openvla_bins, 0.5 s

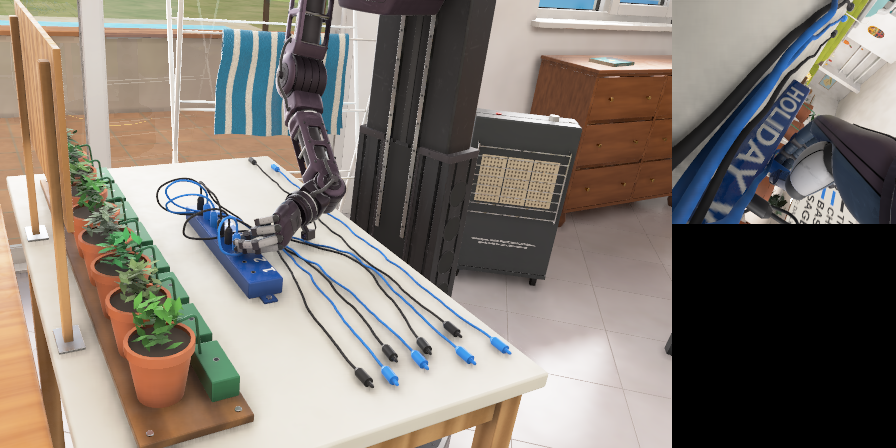R -164 33 1105, -96 22 -16, 24 44 -86, 7, tips 12 29 104, 16 49 105, 4 48 105, -8 36 47, -18 35 43. Base. Camera 536, 9 -91 -40

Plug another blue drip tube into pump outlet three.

128 128 128 128 128 127 0 128 132 124 128 124 125 128 127 128 128 128 128 128 128 128 128 128 128
